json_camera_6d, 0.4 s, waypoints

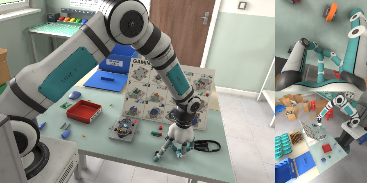R 164 255 889, -7 87 49, 71 39 -58, 5, tips 0 -10 132, 102 -33 137, 7 8 132, -7 9 132, -99 -32 141. Base. Camera 659, 7 -86 -50
{"arm": {"position": [0.164, 0.255, 0.889], "rotation": [0.699, -0.312, 0.644, 0.712, 0.388, -0.585], "gripper": 0.005, "thumb": [0.000, -0.010, 0.132], "index": [0.102, -0.033, 0.137], "middle": [0.007, 0.008, 0.132], "ring": [-0.007, 0.009, 0.132], "little": [-0.099, -0.032, 0.141]}, "base": [0.000, 0.000, 0.000]}

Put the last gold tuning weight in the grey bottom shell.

{"arm": {"position": [0.165, 0.247, 0.884], "rotation": [0.699, -0.313, 0.643, 0.712, 0.388, -0.585], "gripper": 0.000, "thumb": [0.000, 0.001, 0.122], "index": [0.092, -0.030, 0.144], "middle": [-0.001, -0.001, 0.123], "ring": [0.001, 0.000, 0.123], "little": [-0.100, -0.033, 0.140]}, "base": [0.000, 0.000, 0.000]}
